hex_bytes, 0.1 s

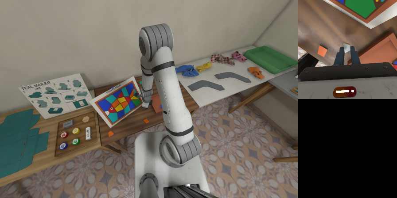R -17 753 423, -1 100 0, 28 0 96, 16. Base. Camera 820, 0 83 56, 100 0 0

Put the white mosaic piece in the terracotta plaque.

7B08C680180D7FC9F7E20800800800
